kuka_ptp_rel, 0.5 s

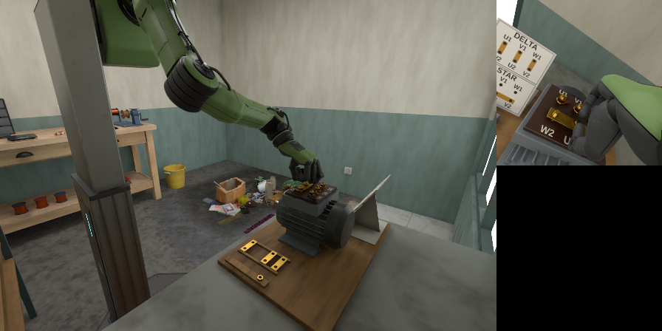R joints -21 46 95 -81 107, 297 -546 194, 2 -13 -99, -3 -99 13, 4, tips 18 33 105, 18 61 106, 6 43 72, -10 40 64. Torso joints 944. Base. Camera -271 -861 469, 68 66 -32, 70 -72 -1

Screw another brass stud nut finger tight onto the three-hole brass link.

PTP_REL {A1 -1.62, A2 0.74, A3 -0.24, A4 4.71, A5 -3.80}
GRIP(0.0)
SET_thumb({thumb_x 0.0, thumb_y 1.4, thumb_z 2.0})
SET_index({index_x 0.9, index_y -4.9, index_z 2.1})
SET_middle({middle_x -0.1, middle_y 0.4, middle_z 2.3})
SET_ring({ring_x 0.0, ring_y 0.3, ring_z 2.3})
